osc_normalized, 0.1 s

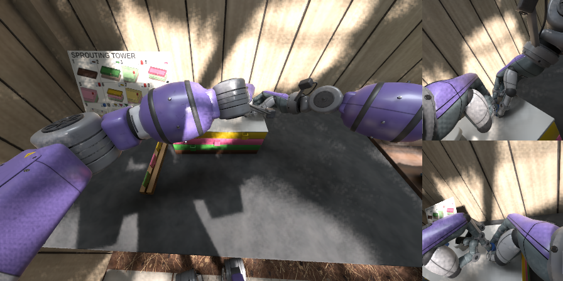R 534 -223 153, 9 83 -56, 98 -16 -9, 7, tips 12 32 124, 15 62 125, 7 45 62, -10 43 55. L 529 -216 165, 26 -26 -93, -82 44 -35, 0, tips 21 -44 80, 17 -47 124, 6 -44 74, -10 -40 66. Base. Camera 167 -15 480, 62 -13 -78, -21 -98 0

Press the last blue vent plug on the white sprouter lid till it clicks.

[0.000, 0.000, 0.000, 0.000, 0.000, 0.000, 1.00, 0.010, -0.008, 0.005, -0.001, 0.008, 0.005, 0.000, 0.000, 0.000, 0.000, 0.000, 0.000, 0.000, 0.000, 0.000, 0.000, 0.000, 0.000, 1.00, 0.000, 0.000, 0.000, 0.000, 0.000, 0.000, 0.000, 0.000, 0.000, 0.000, 0.000, 0.000, 0.000, 0.000, 0.000]
